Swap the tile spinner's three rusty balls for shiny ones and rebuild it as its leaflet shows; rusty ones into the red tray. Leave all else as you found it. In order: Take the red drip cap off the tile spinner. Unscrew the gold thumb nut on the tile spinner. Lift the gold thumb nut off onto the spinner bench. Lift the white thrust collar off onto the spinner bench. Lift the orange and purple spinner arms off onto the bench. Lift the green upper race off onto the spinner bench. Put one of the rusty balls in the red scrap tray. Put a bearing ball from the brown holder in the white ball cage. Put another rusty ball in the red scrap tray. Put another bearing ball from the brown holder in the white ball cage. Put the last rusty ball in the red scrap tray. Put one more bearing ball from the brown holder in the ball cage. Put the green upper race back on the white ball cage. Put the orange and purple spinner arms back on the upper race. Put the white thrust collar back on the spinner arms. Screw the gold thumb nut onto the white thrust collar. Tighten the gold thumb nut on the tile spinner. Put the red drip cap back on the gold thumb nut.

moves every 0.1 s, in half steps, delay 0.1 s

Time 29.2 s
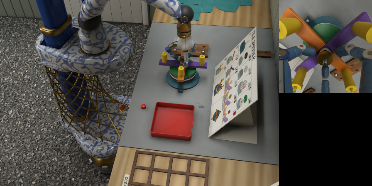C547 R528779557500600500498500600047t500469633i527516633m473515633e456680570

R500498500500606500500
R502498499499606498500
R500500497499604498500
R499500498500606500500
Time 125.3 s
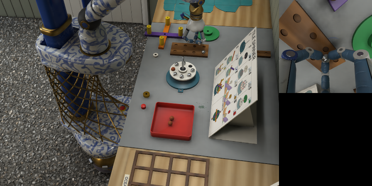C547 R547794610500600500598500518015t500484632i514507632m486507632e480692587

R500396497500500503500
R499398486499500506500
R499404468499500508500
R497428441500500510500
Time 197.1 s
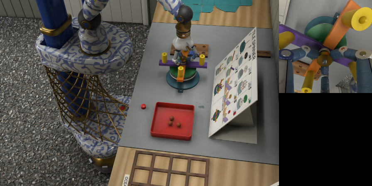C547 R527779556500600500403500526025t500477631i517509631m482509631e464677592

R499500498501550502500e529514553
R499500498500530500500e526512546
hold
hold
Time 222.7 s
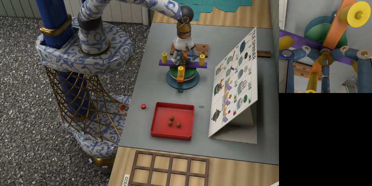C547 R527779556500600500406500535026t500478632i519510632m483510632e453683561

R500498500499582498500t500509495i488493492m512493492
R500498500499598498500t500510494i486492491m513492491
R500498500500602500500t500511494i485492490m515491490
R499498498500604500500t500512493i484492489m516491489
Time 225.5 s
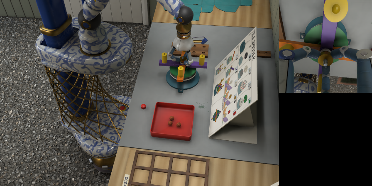C547 R527780556500600501443500418025t500479632i519510632m483511632e465678591

R502496499499536498500t500511493i483493489m514489489
R502498499500536500500
R502496499500538500500i482493489
R502496499500536500500
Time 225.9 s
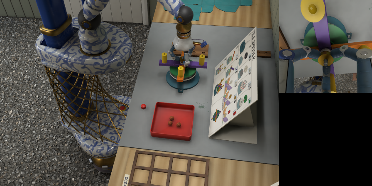C547 R527780556500600500423500436026t500479632i520509632m484512632e465678593

R499496498500526500500i482494489m514487489
R500498500500518500500i482496489m513485488
R500498500500514500500
R500496500500512500500
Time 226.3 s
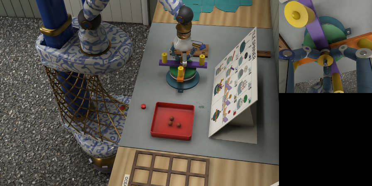C547 R528780556500600500413500451025t500479631i519507632m485514632e466678594

R500496500500512500500
R498498501500514500500i482498489m512483487
R500498500500514500500
R500498500500514500500
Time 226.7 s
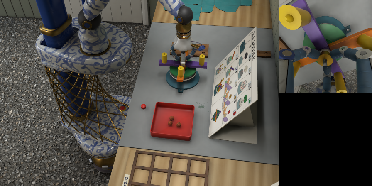C547 R527780556500600500409500459025t500479632i517509631m485514632e466678594

R500498500498514501500m512482488
R500498500498514501500
R500498500500514500500
R500498500500512500500
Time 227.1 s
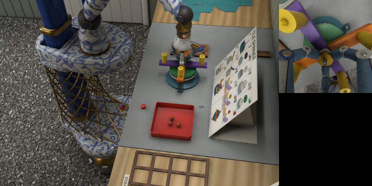C547 R527780556500600500405500468025t500479632i518510631m483510632e466678595

R500498500500512500500
R500498500500514500500
R500498500500514500500
R500498500500514500500
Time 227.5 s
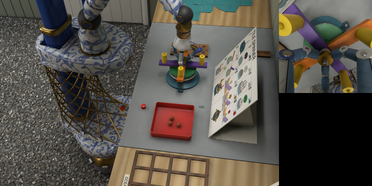C547 R527779556500600500403500476025t500479632i518510631m483510632e467678595

R500498500500514500500
R500498500500514500500
R500500500500498500500
R500500500500492500500
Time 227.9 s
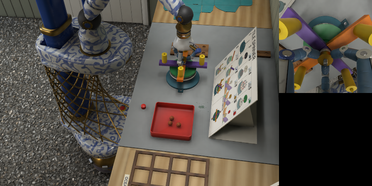C547 R527779556500600500401500483025t500479632i518509631m483510632e467678596

hold
Ri483496490m514488488
hold
Rt500508495i489496494m510491493
Rt500502499i497499499m503498499
R500500500500500500500t500499500i500501500m499500500
Rt500499500i500501500
R499500498500500500500t500498500i501501500m498500500
R499500498500498500500t500498500i501501500m498500500
R500492500t500496500i503502500m497501500
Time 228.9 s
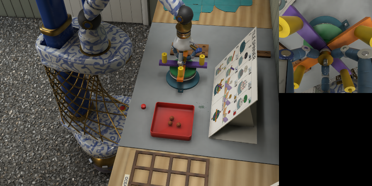C547 R527779556500600500402500479029t500477632i520511632m481511632e467678596

R500466500500502500500
R499438498t500498500m497502500
R494414495500494500500i501501500
R483410483500486500500
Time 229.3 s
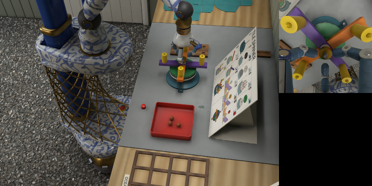C547 R527772556500600500402500479036t500473632i523512632m478512632e464676596

R455438458501484502500
R432470436501482502500m500501500
R420490427501482502500t500500501
R417498426501484502500
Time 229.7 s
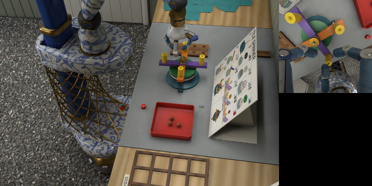C547 R519759548501600500405501468037t500473632i523513632m477513632e455672594

R419500428500484500500
R420502427500484500500
R420504427498484501500
R420512427498482501500
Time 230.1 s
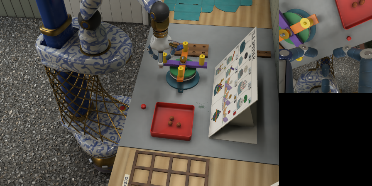C547 R501758532501600500410501456038t500473633i523513632m477513632e449670590

R424530432500480500500
R434552439501478502500
R453576455498478501500
R470594472498480501500
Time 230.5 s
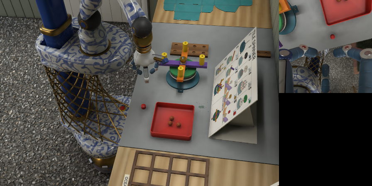C547 R484765517500600501418501443038t500473633i523513632m477513632e448671583

R483604487498482501500
R496602495497484500500
R500586500497486500500
R500562500499490498500
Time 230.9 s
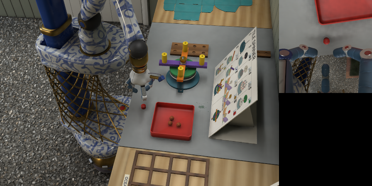C547 R480787513500600500426500432038t500473633i523513632m477513632e454677574

R501532502
hold
R500500500
hold
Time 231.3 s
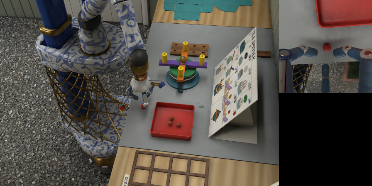C547 R480795513500600500429500429038t500473633i523513632m477513632e457680571

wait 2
R500500500
R502502499
hold
R500500500
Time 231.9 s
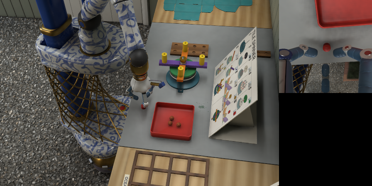C547 R480796513501600500429500429038t500473633i523513632m477513632e457680571

hold
R500500500
R500518497500498500500
R501542494
R501550494
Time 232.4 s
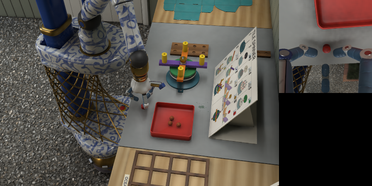C547 R480798512501600500430500429038t500473633i523513632m477513632e457681570

R502542496
R499524498
R500510500
R500502500500498500500
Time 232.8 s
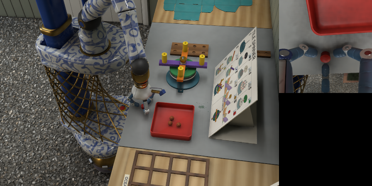C547 R480806512500600500430500429038t500473633i523513632m477513632e460685565

hold
Rt500501500i499500501
Rt500505500i496498501m504498501
Ri496498500m504498500
Rt500504500i495498500m504497500
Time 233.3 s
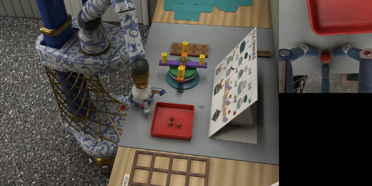C547 R480806512500600500431500428036t500475633i522513633m477513632e460685565

Rt500503500i495497500m504497500
Rt500503500i495498500m504497500
Rt500503500i495497500m504498500
Rt500504500i495497500m505498500
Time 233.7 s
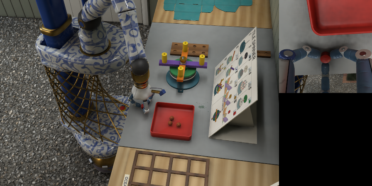C547 R480806512500600500431500428024t500480633i516510633m482510633e460685565

Rt500504500i495497500m505498500
Rt500500499i498499499m502499499
Rt500503497i493496495m506496495
Rt500507494i488493490m511493491
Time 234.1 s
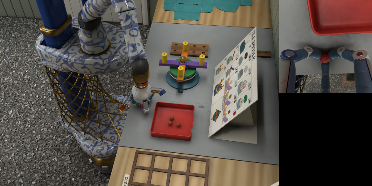C547 R480806512500600500431500428019t500481633i514508634m485509633e460685565

Rt500510494i487492489m513493490
Ri488493490
Ri488493491
Rt500508495
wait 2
R500486500
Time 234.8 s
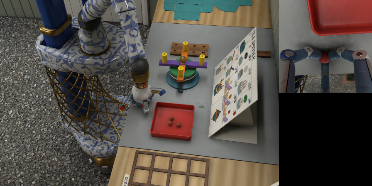C547 R480806512500600500431500428017t500482632i513507632m485508632e460685565

R500470500
R500446500
R500424500
R500408500
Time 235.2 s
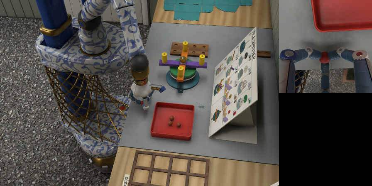C547 R480800512501600500431500428017t500482632i513507632m485508632e458682568

R500400500
R505398504
R510396507501498502500
R525404521
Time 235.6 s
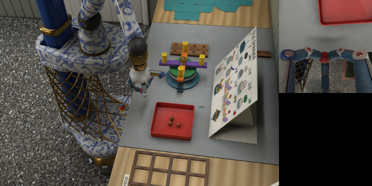C547 R481778512501600500431500428016t500482632i513507632m485508632e451674577

R542418538
R559442554
R570464563501498502500
R576482568
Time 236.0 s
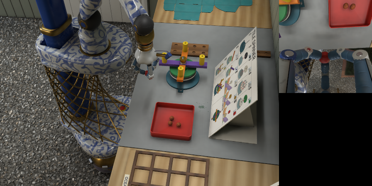C547 R489760520500600500431500427016t500482632i513507632m485508632e447670585

R577494570
R577500570
R579502572502498499500
R577500570
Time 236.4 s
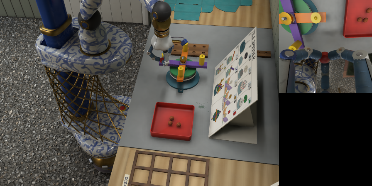C547 R506758536499600500432499427016t500482632i513507632m485508632e450670590

R577500570
R570518563
R561540554499498498500t500509495i487493490m514493490
R539556534
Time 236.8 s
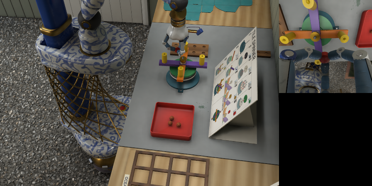C547 R522760551500600500432500426016t500482632i513507632m485508632e457673593

R515560514
R501542502
R499516498
hold
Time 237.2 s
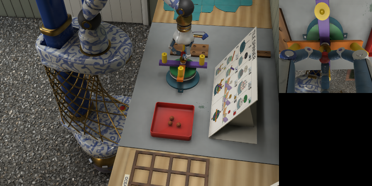C547 R528771556500600500433500426016t500483632i512507632m485508632e463676594

hold
hold
R502502499
R502506499
R502506499
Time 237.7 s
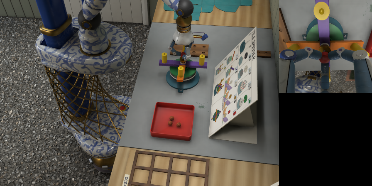C547 R528771556500600500433500426016t500483632i512507632m485508632e463676594

R500506500
R500506500
R500508500
R500508500
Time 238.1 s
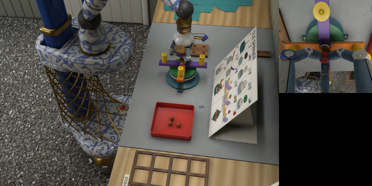C547 R528773556500600500433500426016t500483632i512507632m485508632e463676593

R500508500
R499506498
R499504498
R500504500
